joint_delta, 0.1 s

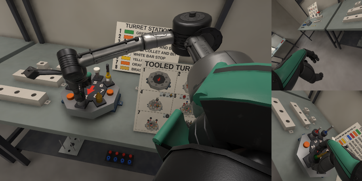R joints 108 59 -113 118 54 -80 100, 498 -249 122, -1 1 -100, 82 -57 -2, 34, tips 14 19 124, 24 69 125, 6 68 125, -10 43 56, -22 42 51. L joints 90 92 -64 114 84 -75 23, 454 406 291, -1 1 -100, -100 -1 1, 43, tips 15 -17 125, 24 -76 125, 6 -76 125, -10 -41 66, -22 -39 59. Torso joints 267. Base. Head -51 38. Camera 97 -68 509, 43 -61 -66, -78 -63 8

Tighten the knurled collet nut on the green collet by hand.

R471397524416576343734485t505520496i499490498m500493497r500500500l501500500 L497501497499499505499500t500500500m500500500r500500500l501500500 T503 B500500500
